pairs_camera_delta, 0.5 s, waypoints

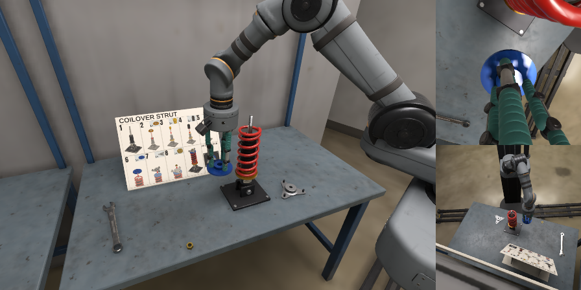R 6 58 739, -2 85 52, 99 -4 10, 39. Base. Camera 646, 0 -86 -52

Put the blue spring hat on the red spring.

position x=+41 y=-152 z=-56 rotation rx=-0.3 ry=+0.3 rz=-0.3 grip=-5 | base forward=+0 left=+0 turn_left=+0.0
